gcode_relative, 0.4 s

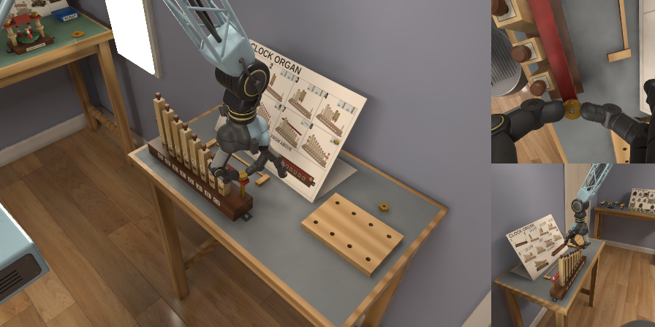R 626 -140 117, -1 0 -100, 93 -37 -1, 17, tips 0 -22 157, 30 100 174, 0 19 160, -30 95 176. Camera 124 -609 796, 54 49 -68, 67 -74 0

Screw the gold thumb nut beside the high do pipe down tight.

G91 G1 X0.0 Y0.1 Z-0.7 A0.0 B0.1 C12.4 S18.7
M100 (thumb) 0.0 -11.1 5.5
M100 (index) 0.0 0.9 -1.0
M100 (middle) 0.0 19.0 9.7
